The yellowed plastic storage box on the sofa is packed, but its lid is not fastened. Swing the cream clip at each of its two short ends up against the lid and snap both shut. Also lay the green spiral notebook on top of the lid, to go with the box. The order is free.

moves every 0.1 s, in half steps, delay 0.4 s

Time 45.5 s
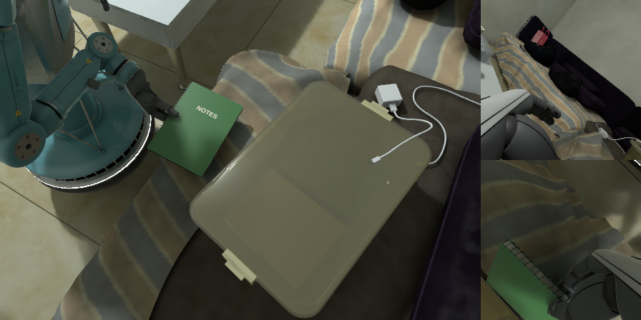C564 R454660362586500449500600500007t516545623i519566624m504566624e387623326 L415643450564513424424498435096t515512623i521394624m504394625e315596495

R500452500e480462509 L499452501e489464500
R500460500e482462508 L499460501e492468500
R499458499e480462509 L500460500e492468500
R497462500t503533479e482462510 L500464500e493470499
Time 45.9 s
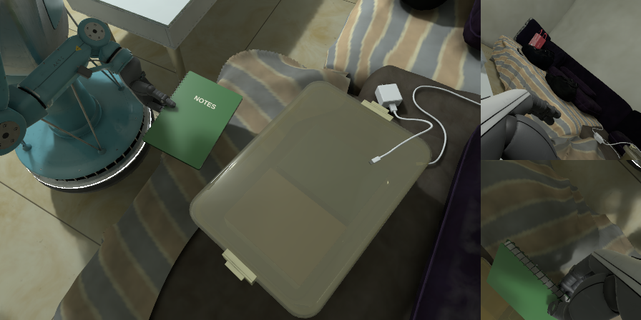C564 R454649362586499449501600500007t516545623i519566624m504566624e381615329 L415632450564513424424499435096t515512623i521394624m504394625e314590497

R499474501500500500500e483466512 L500476500500500503500e497476500
R500492500e488480510
hold
hold
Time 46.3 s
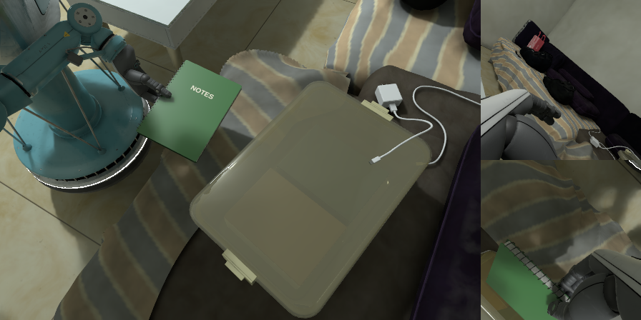C564 R454641362586499449501600500007t516545623i519566624m504566624e377607331 L415624450564513424424499435096t515512623i521394624m504394625e312582497

hold
hold
R511478494500502500500
R524456487500506500500
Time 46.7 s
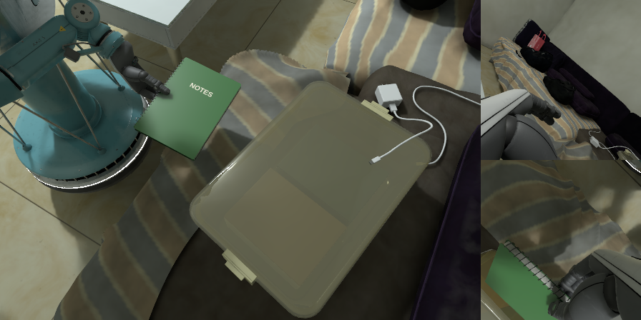C564 R453638362586500449500600500007t515545623i519567624m504567624e374603333 L415621450564513424424498435096t515512623i521394624m504394625e311579497

R540436480499510499500
R552432474499512499500
R570442467499512499500
R584460458499512499500
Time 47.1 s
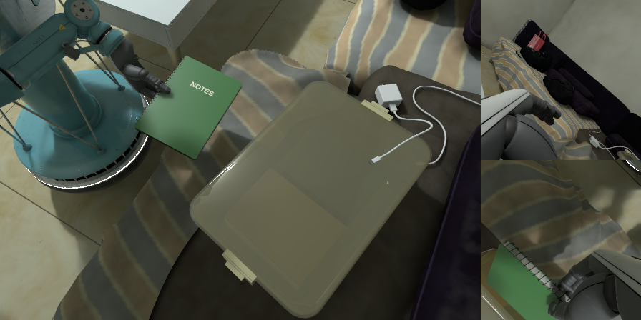C564 R455635361585500448500600500007t515545623i519567624m504567624e375603333 L415621450564514424424498435096t515512623i521394624m504394625e311579497

R592482455500512497500
R595496452500512497500
R593506453499512499500
R589510455500510500500
